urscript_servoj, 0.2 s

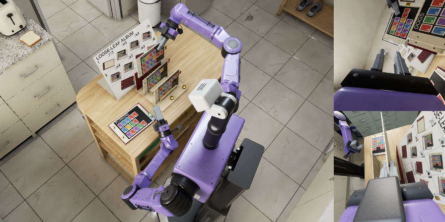R joints 132 73 49 70 4 -106 -47, 524 -436 295, 17 75 -64, 96 -27 -5, 7. L joints 41 12 81 99 113 -78 -132, 387 -164 164, 68 -53 51, 39 -32 -86, 30. Torso joints 795. Base. Camera 19 495 1453, 21 -45 -87, -88 -47 3
servoj([2.3013, 1.2787, 0.8486, 1.2137, 0.0723, -1.8576, -0.8143]) # right
rq_move(237) # right
servoj([0.7086, 0.2040, 1.4158, 1.7242, 1.9695, -1.3701, -2.3013]) # left
rq_move(173) # left
set_torso([0.795])
set_base([0.000, 0.000, 0.0000])

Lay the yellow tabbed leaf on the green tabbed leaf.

servoj([2.3769, 1.2718, 0.8369, 1.3292, 0.0999, -1.8311, -0.5785]) # right
rq_move(255) # right
servoj([0.7614, 0.2390, 1.3719, 1.7265, 1.8453, -1.4310, -2.2308]) # left
set_base([0.000, 0.000, 0.0005])
